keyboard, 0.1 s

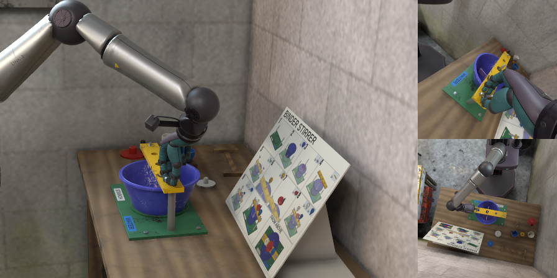R -62 604 1488, 0 100 0, -44 0 90, 13, tips 15 33 124, 23 61 125, 7 62 125, -10 40 66, -21 39 59. Base. Camera 746, 1 32 95, 100 -4 0

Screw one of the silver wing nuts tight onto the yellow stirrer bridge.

> e9 x13 thumb 0 -5 2 index 1 3 1 middle 0 3 2 little 1 0 -1
